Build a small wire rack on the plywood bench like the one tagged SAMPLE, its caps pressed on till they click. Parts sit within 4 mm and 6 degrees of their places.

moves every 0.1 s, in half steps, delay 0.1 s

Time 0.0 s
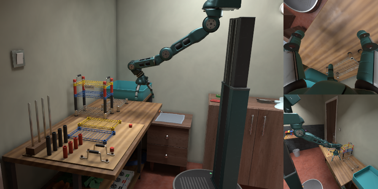C514 R500620689500600500400500499148t500416653i573542653m427542653e542538673

hold
R496494502500494500500t500506500i495497500m505497500
R489484506500486500500t500512500i490494500m510494500
R482472511500476500500t500511500i490494500m510494500
R477464514500468500500t500509500i491495500m509495500
R473460516500464500500t500506500i491495500m509495500
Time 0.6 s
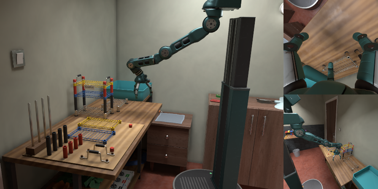C514 R497616691500600500401500487128t500428653i562536653m438536653e540536673

R473458516500462500500t500505500i491495500m509495500
R473456516500462500500t500505500i491495500m509495500
R475458516501462501500t500507500i491495500m509495500
R475456516501460501500t500508500i491495500m509495500
R478456515500460500500t500508500i490494500m510494500
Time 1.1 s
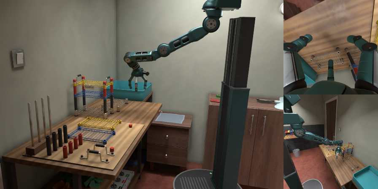C514 R490605695500600500411500454101t500438653i549528653m451528653e537532672

R475452516500462500500t500508500i490494500m510494500
R474452514501462501500t500508500i490494500m510494500
R474452514501462501500t500508500i489494500m511494500
R474454514500462500500t500509500i489494500m511494500
R474454514500462500500t500512500i489494500m511494500
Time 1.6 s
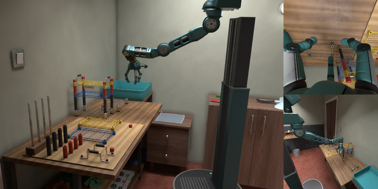C514 R484592699499600500433499426069t500450653i534520653m466520653e537531671

R473452516501462499500t500512500i489493500m511493500
R473452516501462499500t500513499i495497499m505497499
R471454514500462500500t500513499i495497499m505497499
R473454516500460500500t500507499i498499499m502499499
R474454517500460500500t500509497i484491494m516491494
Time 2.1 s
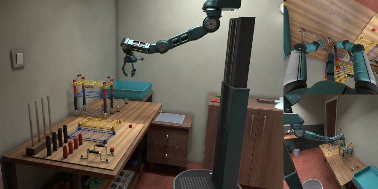C514 R476580703500600500462500407038t500470652i523513652m477513652e534526672

R473454516501462501500t500501500i499499500m501499500
R474456514501462501500t500502501
R474456514500462500500t500501502
R474454517500462500500t500502499i497498499m503498499
R474454517499462501500t500516493i479488489m521488489
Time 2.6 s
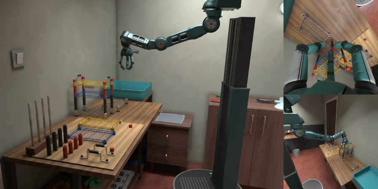C514 R469568707500600500497500400031t500474652i520512652m480512652e532521673

R474454514499462501500t500501501i502501501m498501501
R474454514500462500500t500497502
R473454516500462500500
R473454516500462500500
R473454516501462501500
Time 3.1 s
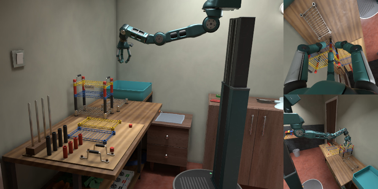C514 R462556711501600500531500405030t500476652i520512652m480512652e530513677

R474456514501462501500
R475458516499464501500
R480462514499470501500
R485472511499476501500
R490484505500486500500
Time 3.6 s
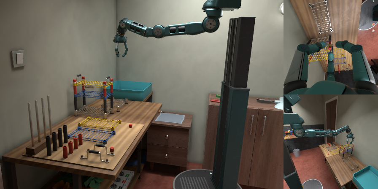C514 R456545715500600500559500419032t500476652i521512653m479512653e528501680

R496492502501494501500
R499498499
R499502499
hold
hold
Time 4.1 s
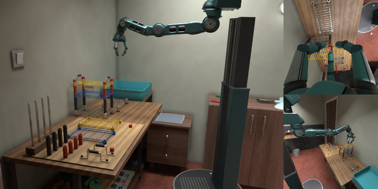C514 R455544715500600500563501422032t500476652i521512653m479512653e528499681

hold
B502500503
B506500511
B513500523
R496502496 B520501535
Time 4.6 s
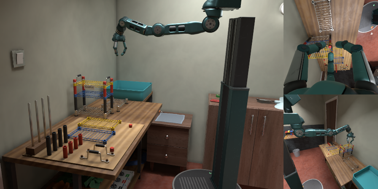C514 R453543713499600500564501423032t500476652i521512653m479512653e527499680

B526501545
R493504493 B532502554
B536502562
R497500495 B540502569
B543503574
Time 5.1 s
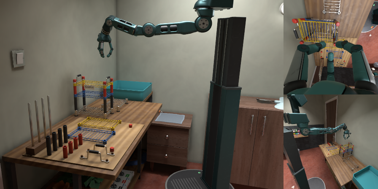C514 R427544671500600500579500439032t500476652i521512653m479512653e505499655

B546503579
B548504581
R498502496 B548504581
B547504581
B545503576
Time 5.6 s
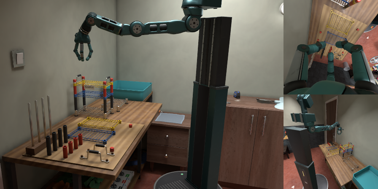C514 R407544614500600500592500462032t500476652i521512653m479512653e489499623

B543503572
B540503568
B535503561
R503498503 B531502552
B525502541
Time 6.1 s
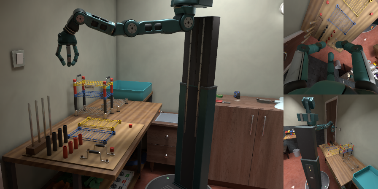C514 R404544553499600500599501488032t500476652i521512653m479512653e480499579

R502498507 B519501531
B512501520
B506501510
R501496508 B507501502
R500498506 B518501495
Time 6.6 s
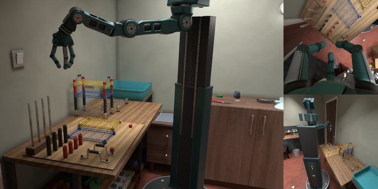C514 R405544538499600500600501494032t500476652i521512653m479512653e479499570

B534500489
B547500481
B556499477
R490510491 B561499476
R496502502 B560499476
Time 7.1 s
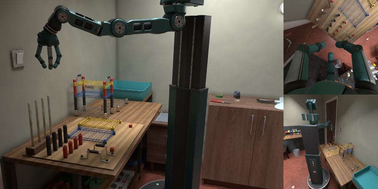C514 R387544530499600500599501490032t500476652i521512653m479512653e465499559

B554499479
B544499481
R507494504 B532499486
B516499492
hold
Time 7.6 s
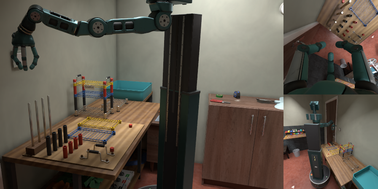C514 R365544523500600500599500484032t500476652i521512653m479512653e443499547

hold
hold
hold
hold
hold
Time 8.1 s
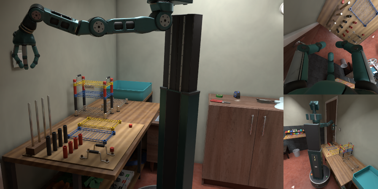C514 R366543525499600500599501484032t500476652i521512653m479512653e442499547

hold
hold
hold
R503500503 B500500500
R500510500e500510500
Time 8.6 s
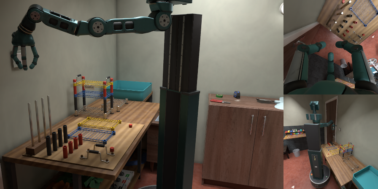C514 R365544524499600500599501484032t500476652i521512653m479512653e442499547

R499524499e500522497
R497536497e500532500
R500544500e500544500
R501550501e500548500
R501548501e500544500
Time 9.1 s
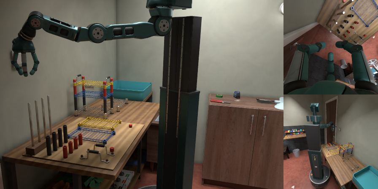C514 R365554524500600500599501484032t500476652i521512653m479512653e443508547

R500540500e500538500
R499534499e500536500
R501540499e499542499
R501540499e500542500
R500540500e500540500
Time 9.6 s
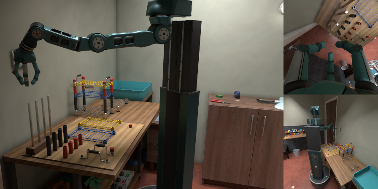C514 R365564524500600500599500484032t500476652i521512653m479512653e443517547

R500540500e500540500
R500540500e500540500
R500540500e500540500
R500540500e500540500
R500538500e500540500
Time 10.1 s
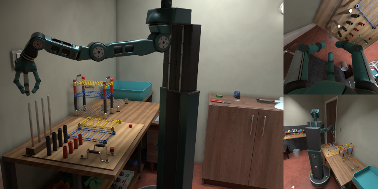C514 R365574524499600500599501484032t500476652i521512653m479512653e443527547

R500538500e500540500
R500532500e500536500
R500518500e500524500
R500506500
hold
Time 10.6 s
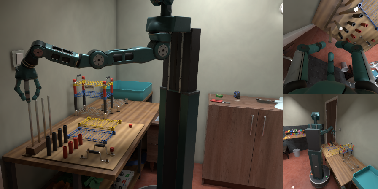C514 R365582524499600500599501484032t500476652i521512653m479512653e442537547

hold
hold
hold
R499508504
R496514510
R495522512
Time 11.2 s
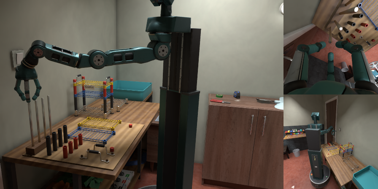C514 R365582524499600500599501484032t500476652i521512653m479512653e442537547

R496526510
R499530504
R499530501
R500526500
R500522500
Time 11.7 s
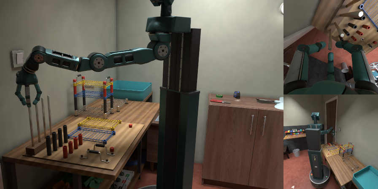C514 R364589526499600500599501484032t500476652i521512653m479512653e442540548

R500516500
R500512500
hold
hold
hold
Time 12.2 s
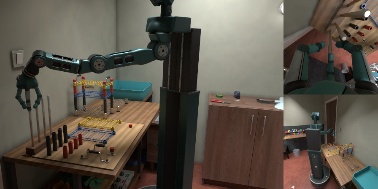C514 R364593526499600500599501484032t500476652i521512653m479512653e443542548

Rt500504500i495497500m505497500
hold
Rt500504501i495497500m505497500
Rt500504501i495497500m505497500
Rt500505500i495497500m505497500
Rt500506500i495497500m505497500
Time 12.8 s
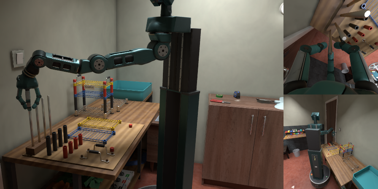C514 R364593526499600500599501484021t500480653i516509653m484509653e443542548

Rt500506500i495497500m505497500
Rt500505500i495497500m505497500
Rt500501499i497498499m503498499
Rt500507497i491495495m509495495
Rt500513493i484491489m516491489
